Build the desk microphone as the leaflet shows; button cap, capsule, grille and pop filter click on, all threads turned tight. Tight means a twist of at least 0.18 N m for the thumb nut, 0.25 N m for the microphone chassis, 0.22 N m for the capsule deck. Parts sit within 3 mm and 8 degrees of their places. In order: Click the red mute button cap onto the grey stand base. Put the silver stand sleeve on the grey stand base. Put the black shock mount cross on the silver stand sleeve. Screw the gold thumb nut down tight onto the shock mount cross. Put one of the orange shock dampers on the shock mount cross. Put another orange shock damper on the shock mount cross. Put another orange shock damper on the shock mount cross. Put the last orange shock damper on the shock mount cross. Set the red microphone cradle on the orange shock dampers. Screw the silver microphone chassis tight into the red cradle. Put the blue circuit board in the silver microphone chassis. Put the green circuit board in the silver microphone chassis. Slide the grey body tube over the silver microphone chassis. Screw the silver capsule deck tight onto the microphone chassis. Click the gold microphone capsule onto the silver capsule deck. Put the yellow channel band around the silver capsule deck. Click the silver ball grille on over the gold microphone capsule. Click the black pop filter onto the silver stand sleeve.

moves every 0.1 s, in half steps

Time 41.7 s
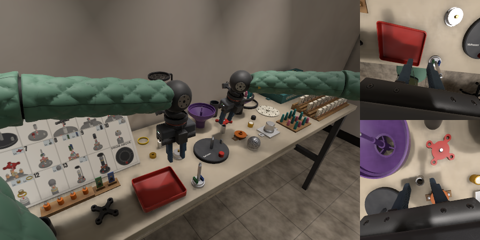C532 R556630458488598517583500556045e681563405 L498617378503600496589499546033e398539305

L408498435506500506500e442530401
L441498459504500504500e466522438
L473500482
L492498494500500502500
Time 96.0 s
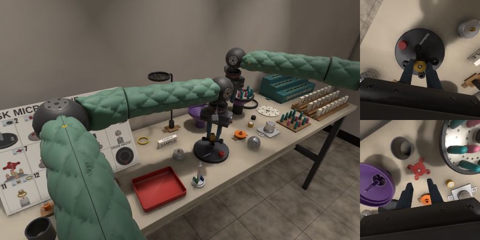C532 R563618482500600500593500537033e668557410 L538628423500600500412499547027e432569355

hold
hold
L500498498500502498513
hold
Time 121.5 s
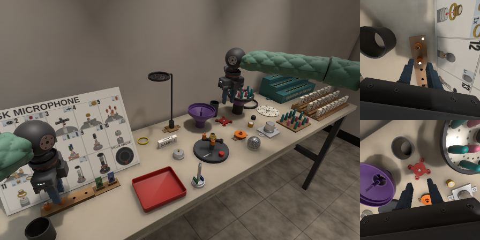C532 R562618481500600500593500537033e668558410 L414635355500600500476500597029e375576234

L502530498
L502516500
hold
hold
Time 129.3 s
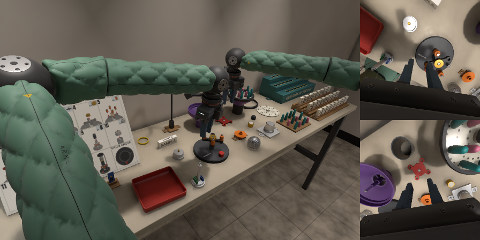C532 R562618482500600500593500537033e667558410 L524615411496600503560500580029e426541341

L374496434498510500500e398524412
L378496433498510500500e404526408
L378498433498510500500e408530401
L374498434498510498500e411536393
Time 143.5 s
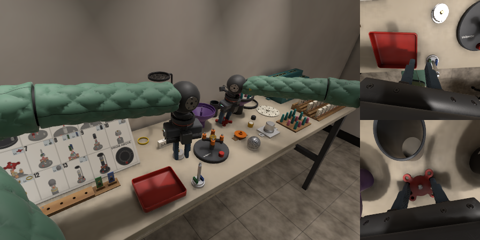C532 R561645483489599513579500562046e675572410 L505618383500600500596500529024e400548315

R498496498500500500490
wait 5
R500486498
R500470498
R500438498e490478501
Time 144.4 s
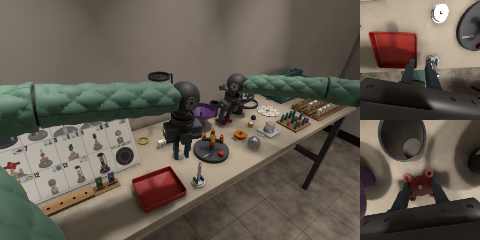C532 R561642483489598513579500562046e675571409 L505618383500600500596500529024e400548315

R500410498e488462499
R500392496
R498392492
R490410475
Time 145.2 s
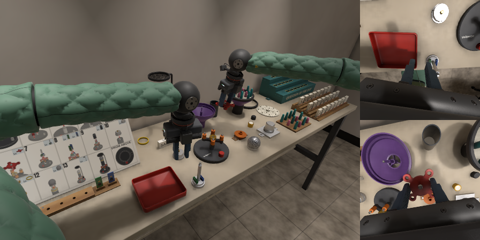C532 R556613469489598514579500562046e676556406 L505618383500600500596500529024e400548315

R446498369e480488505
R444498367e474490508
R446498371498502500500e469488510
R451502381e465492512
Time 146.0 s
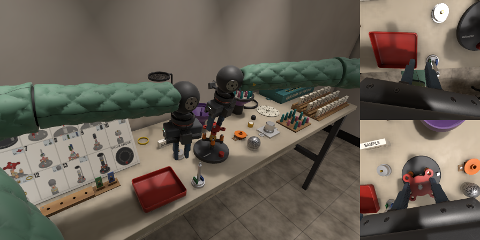C532 R537616425490599514580500560046e668551408 L505618383500600500596500529024e400548315

hold
hold
hold
R502500496
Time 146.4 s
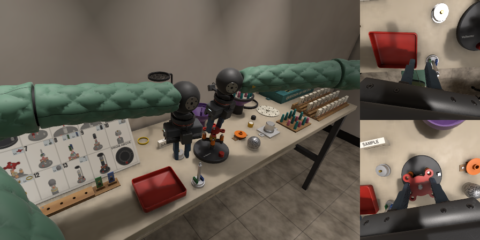C532 R537618424489599513580500560046e668552408 L505618383500600500596500529024e400548315

R502504498
R502512498
R500516498
R500518498
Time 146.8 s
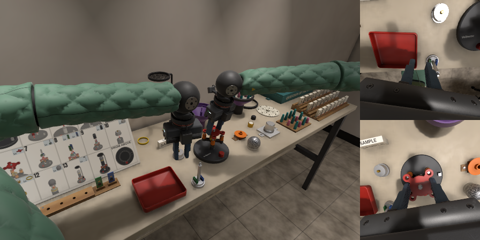C532 R537621424490599513580500560046e668553408 L505618383500600500596500529024e400548315

R500514498
R502508498
R502502498
hold
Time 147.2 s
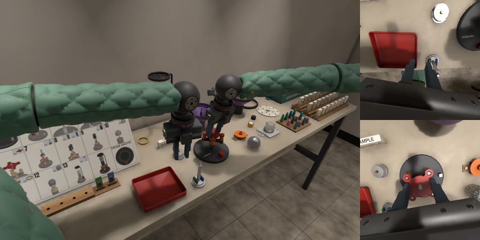C532 R537623424490599514580500560046e668555409 L505618383500600500596500529024e400548315

hold
R500500498500500500511
hold
hold
hold
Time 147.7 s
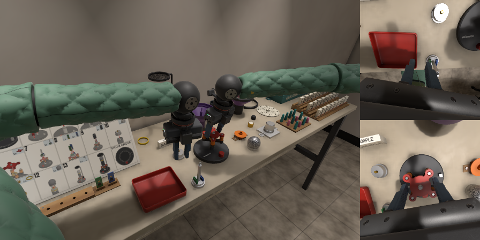C532 R537624424490599513580500560057e668555409 L505618383500600500596500529024e400548315

hold
hold
R502490498 L494496498
R502478498 L480496499
R500460496500504500500 L450498503
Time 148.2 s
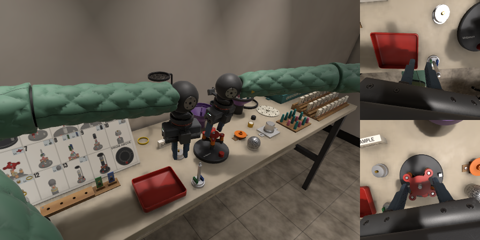C532 R537622424490599513580500560057e668554408 L503618383500600500596500529024e399548313

R498438492500514500500e490472497 L410498507e461524444
R493438480498536500493e478462495 L384498507e454526431
R488460465496568498500e462462500 L380496507e456528429
R485482455496592498500e448464505 L400498506e469526446
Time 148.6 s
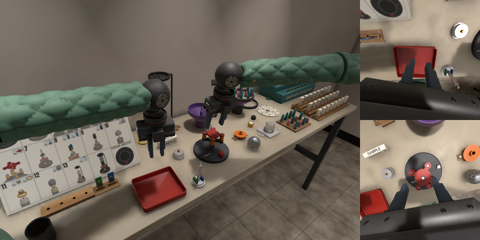C532 R536611420494599514593501537050e665546407 L482618384501600500596499529024e390553298

R487494453496602498500e446468505 L440498504
R487498451494604500500e448470505 L476498503
R489498451494604502500e452474503 L496496502
R487498449494606502500e454478503 L502496500
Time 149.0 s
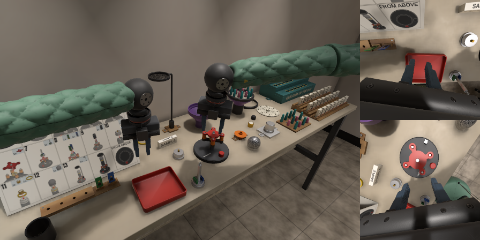C532 R533611411503599512596500471050e656538407 L473618385501600500596499529024e387554293

R485498447496604504500e458478501
R483496445496608504500e462474498
R483496447496606506500e466472494
R483498447496610506500e470474494
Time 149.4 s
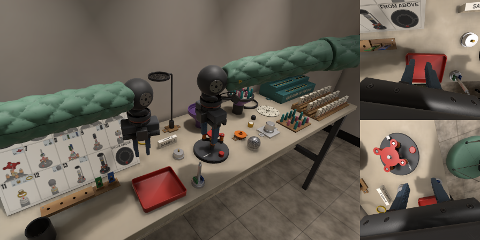C532 R529611399507600504539500408050e649531405 L473618385500600500596500530024e387554293

R481498449498606506500e471474492
R481498449500606506500e471466488
R481498449502608506500e471462486
R481496449502606506500e471458482
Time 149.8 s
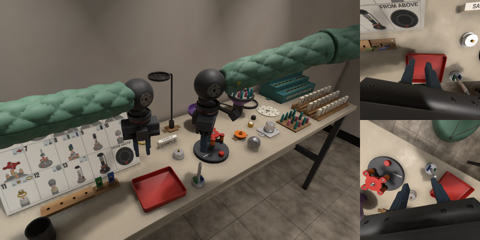C532 R524611388504600499462501407050e643522402 L473618385500600500596500529024e387554293

R483500453502598506500e469460480
R485502459502590504500e467460480
R490512471502566502500e469474490
R495524484502534502500e474498502
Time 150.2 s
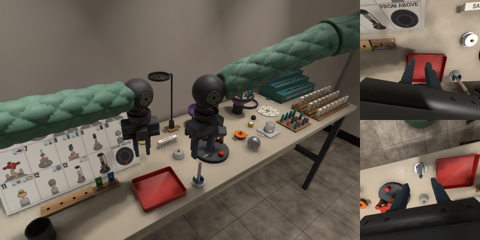C532 R521613380501600500415500447050e638512397 L473618385500600500596500529024e387554293

R500524494500512502500e483512509
R504512498
R504500498500500500500
hold
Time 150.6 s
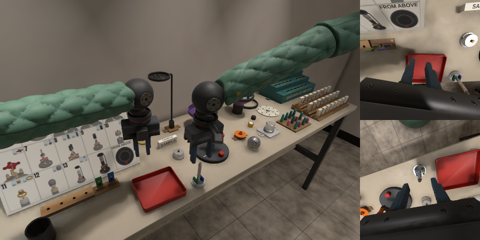C532 R521616379500600500412500452050e636512397 L473618385500600500596500529024e387554293

hold
hold
hold
R504498502 L504496500
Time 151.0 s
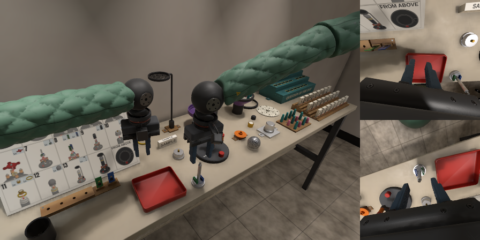C532 R521616379500600500412500452050e636512397 L473618385500600500596500529024e387554293

hold
hold
hold
R504504498
R504514500500498500500
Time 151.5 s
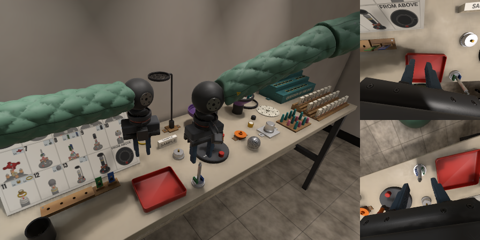C532 R521617379500600500412500452050e636513397 L473618385500600500596500529024e387554293

R502534500
R502550500
R502562498
R502564498
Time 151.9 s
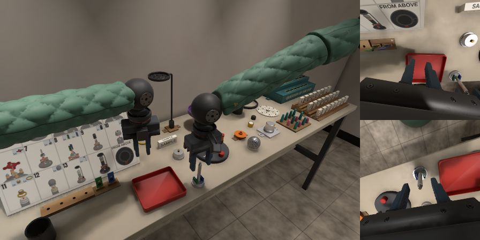C532 R521627380501600500413500451050e633517400 L473618385500600500596500529024e387554293

R502564500e471534522 L504496498
R502558500e475532520
R502542498e481526515
R502522498
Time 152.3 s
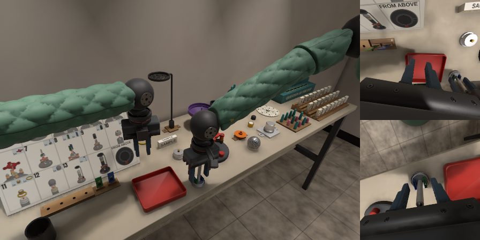C532 R521639380500600500413500451050e629522403 L473618385500600500596500529024e387554293

R502506498
R504500498
hold
R502498500500498500460
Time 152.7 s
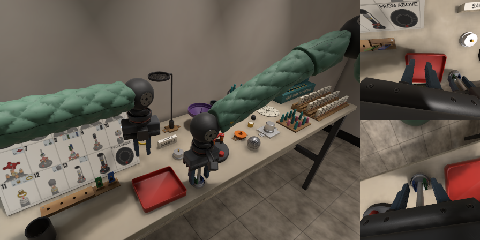C532 R521641379500600500413500451050e628523403 L473618385500600500596500529024e387554293

R502498500500498500460
R502498500500500500460
R502496500500502502470
hold
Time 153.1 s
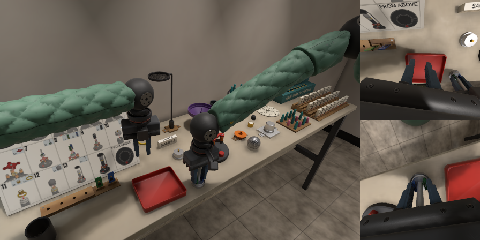C532 R521641380500600500413500451030e629523404 L473618385500600500596500529024e387554293

R502496498500500500500
hold
hold
hold
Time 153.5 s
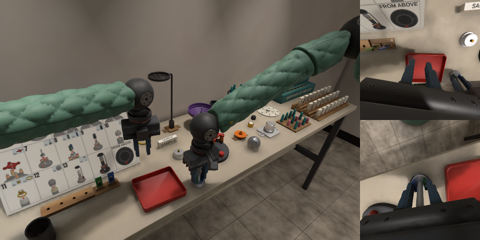C532 R521641379500600500413500451030e628523404 L473618385500600500596500529024e387554293

hold
hold
R502486500 L510498505504508502500
R504470502500496500500 L523498513512516503540
R509440517500478500500 L550500531526534504540
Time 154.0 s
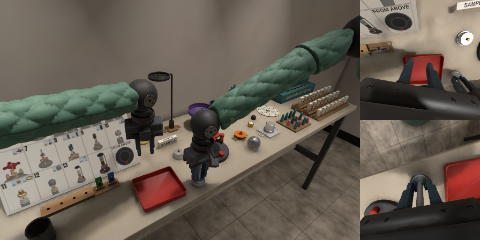C532 R521637380500600500414500448030e630522403 L476618388499600506598500521041e388554295

R516412535500458500500 L575500546540550506540e514506539
R526396559500432500500e588562523 L591502555546558501533e513512541
R533394574500410500500e601630548 L596500556548560497500e508524536
R537416586500406500500e585660553 L591500555546558491500e504538526
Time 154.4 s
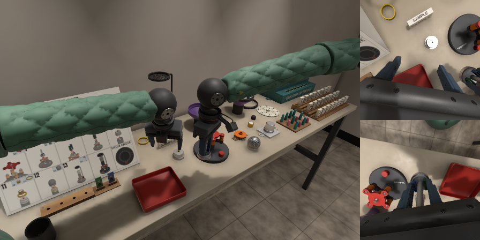C532 R526616393500600500453500412030e647533407 L495618399508593537598500479085e391556302

R537430586500406500500e560628534 L589498549545556485500e499546520
R535450580500408498500 L587496543543554481500e499550518
R533468578502406498500 L589496541541554477500
R533486578502406500500 L593496540539556476500
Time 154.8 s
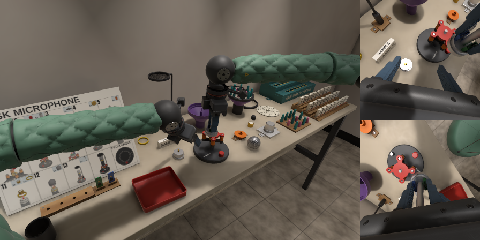C532 R534607411501600500520500402030e659550410 L513618409538576553582500442085e391565306

R533502574500414500500 L589496539534554472500
R530510566500424498500 L580496535528548472500e510562533
R521518543500448500500 L556494525519534479500e510544527
R509524517502476500500 L529494510509518487500e507522516
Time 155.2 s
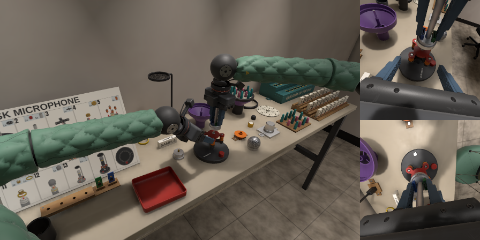C532 R538610424501600500561500421030e664557411 L527618416564559549561500421085e392576312

R502516500e494514504 Le502516506
R500502496
hold
L502500498
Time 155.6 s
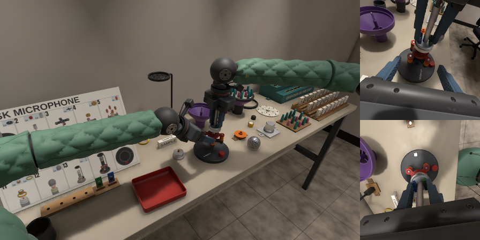C532 R538612423501600501562500422030e664558411 L528618415566557549560500420085e392577312

hold
hold
L504500500
L508504504
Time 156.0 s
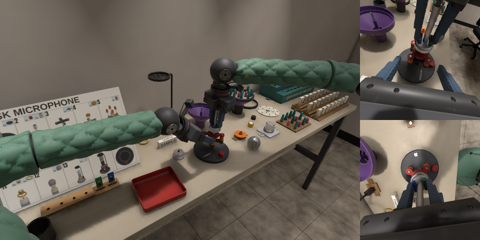C532 R538612423501600501562500421030e664558411 L528618416566557549560500420085e392577312

L517512509
L525518517
L529522518
L529522518
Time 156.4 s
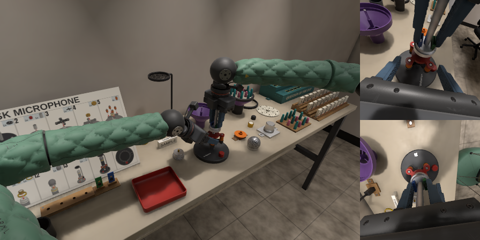C532 R538612423501600501562500421030e664558411 L533623420566558549560500420085e395579318

L521514511
L512506505
hold
hold
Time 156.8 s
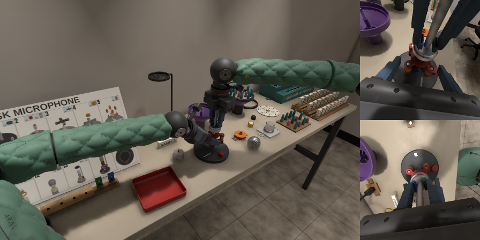C532 R538612423501600501562500421030e664558411 L535625421566557549560500420085e397580321

L502498498502500500460
L502498498502500500460
L502498498500500500460
L502496498500500500460
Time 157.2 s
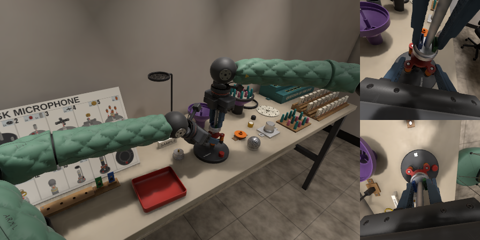C532 R538612423501600501562500421030e664558411 L535625421566557549560500420066e397581321

L502496498500500500490
L502498498500500500490
L502498498500500500490e506498508
hold
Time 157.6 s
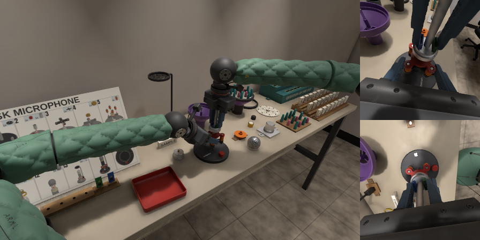C532 R538612423501600501562500421030e664558411 L535625421566557549560500420066e397580321

hold
hold
hold
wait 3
L500498496
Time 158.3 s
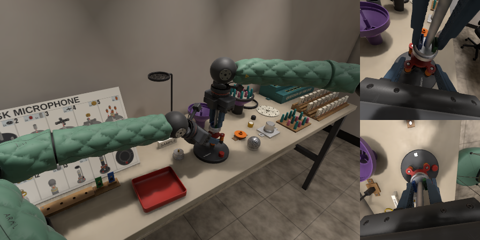C532 R538612423501600501562500421030e664558411 L535625421566557549560500420066e397580321

hold
hold
hold
R500500498
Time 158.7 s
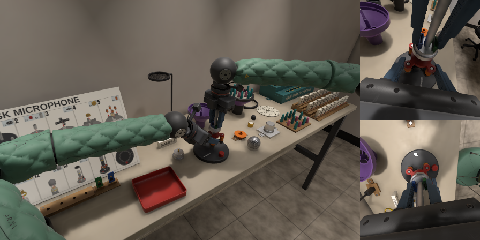C532 R538612423501600501562500421030e664558411 L535625421566557549560500420066e397580321

R500504498500498500500
R500510498
R500514498
R500514498
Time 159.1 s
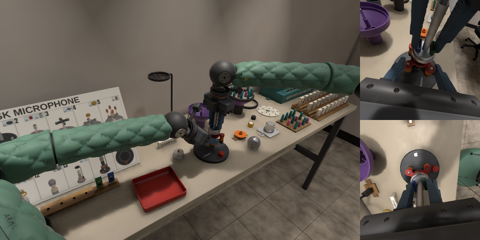C532 R538615423501600501563500422030e663560411 L535625421566557549560500420066e397580321

R502510498
R502504498
R502500498498500500500
hold
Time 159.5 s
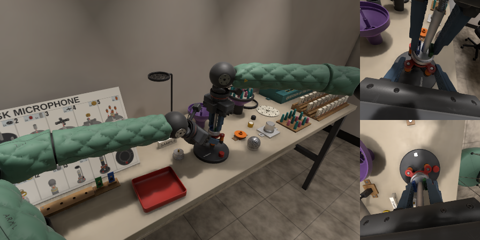C532 R538616423501600500563500422030e664561411 L535625421566557549560500420066e397580321

hold
hold
R502498498500522500500
R502498496500548500500e494498502
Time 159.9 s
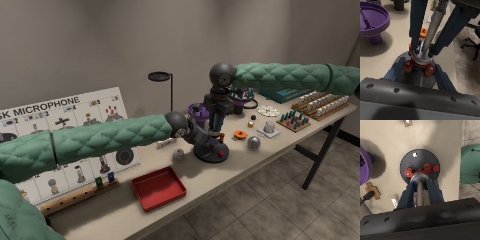C532 R538616423501600500554500416030e664561411 L535625421566557549560500420066e397580321

R502498496500576500500
R502498496500598500500e492488500
R502498496500608500500
R502498496500612500500e492484498
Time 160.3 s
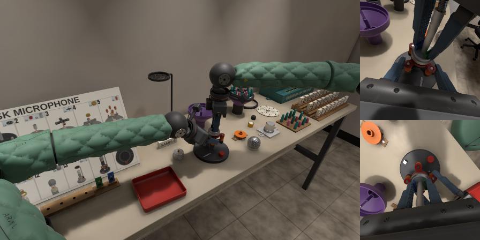C532 R538616423501600500486500401030e664557411 L535625421566557549560500420066e397580321

R502498496500610500500
R500498496500608500500
R500498496500610500500e494484498
R500498496500608502500
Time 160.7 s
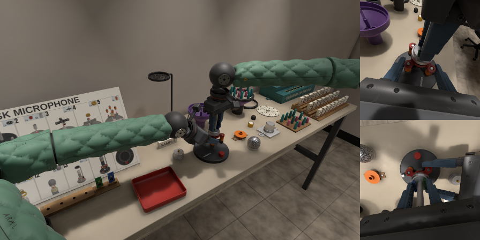C532 R538616423501600500419500441030e663553410 L535625421566557549560500420066e397580321

R500498496500610500500
R500498498500612500500e492484498
R500498498500608500500
R500498498500610500500
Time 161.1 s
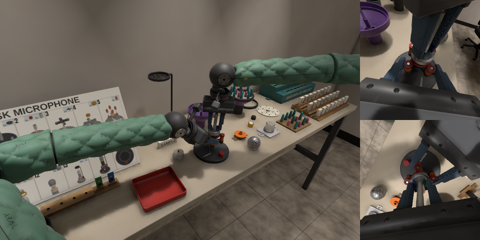C532 R538616423500600499400500507030e663548408 L535625421566557549560500420066e397580321

R500498498500610500500e488484499
R500498498500610500500
R500498498500610500500e488478497
R500498500500608500500
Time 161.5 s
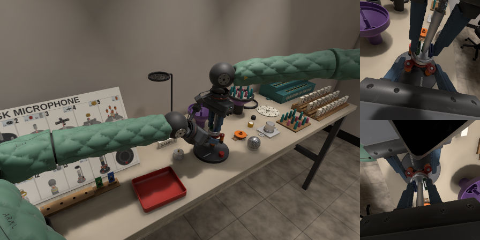C532 R538616423500600499445500583030e662543407 L535625421566557549560500420066e397580321

R500498500500586500500
R502498498500562500500
R502498498500534500500
hold
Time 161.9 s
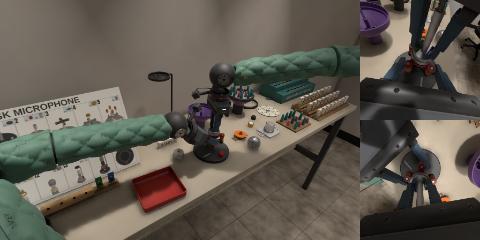C532 R538616423499600500480500598030e662540406 L535625421566557549560500420066e397580321

R502498498500502500500
hold
R502498498500500500514
hold
hold
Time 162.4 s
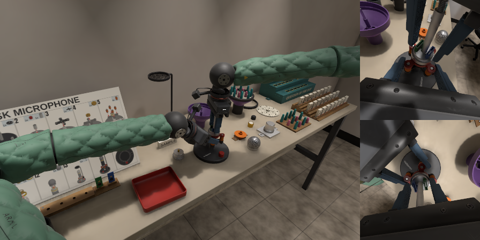C532 R538616423499600500481500598044e662540406 L535625421566557549560500420066e397580321

R500498498
R500498498500496500500
R500498498500478500500
R502496498500456500500e492514506
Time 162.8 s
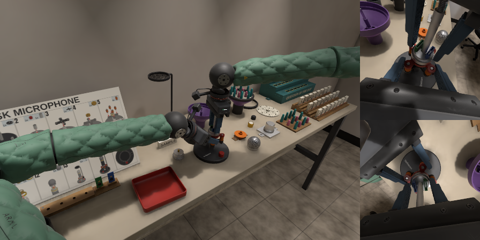C532 R538617423499600500474500597044e662540406 L535625421566557549560500420066e397580321

R502496498500428500500
R500496498502406500500
R500498498500396500500e497534514
R502498500500392500500
